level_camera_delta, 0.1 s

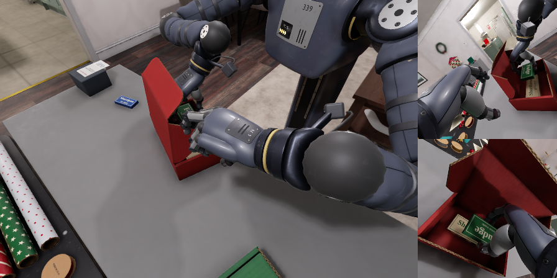R -81 415 450, 0 100 0, -89 0 -45, 46, tips 15 15 124, 23 76 125, 6 76 125, -10 42 56, -22 41 51. L -15 300 249, -42 85 32, 68 53 -51, 75, tips 15 -1 124, 24 -92 126, 6 -91 125, -10 -40 66, -21 -39 60. Base. Camera 526, -4 75 66, 100 5 0

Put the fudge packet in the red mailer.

R491534495500500500485t501517497i499491499m500491498r500500500l501499500 L500500500500500500501t499501500i500500500m500500500l500500500 B500500500
